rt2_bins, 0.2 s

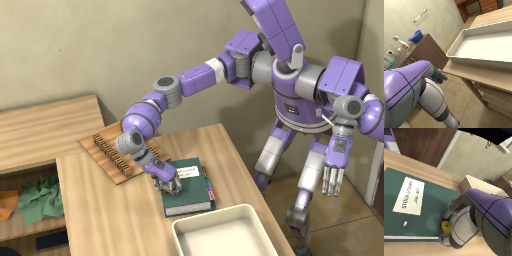R 601 -184 64, 0 0 -100, -31 95 0, 33, tips 14 23 124, 23 70 125, 6 71 126, -10 40 66. L 421 299 205, 0 0 -100, -97 -25 0, 96, tips 15 12 123, 21 -106 124, 4 -106 125, -13 -107 122. Base. Camera 1642 659 1378, -64 -45 -62, -55 83 -4

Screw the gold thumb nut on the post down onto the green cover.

0 128 128 128 128 128 128 188 129 131 128 128 125 128 128 124 127 128 128 128 128 128 128 128 128 128 0 128 128 128 128 128 128 128 128 128 128 128 128 128 128 128
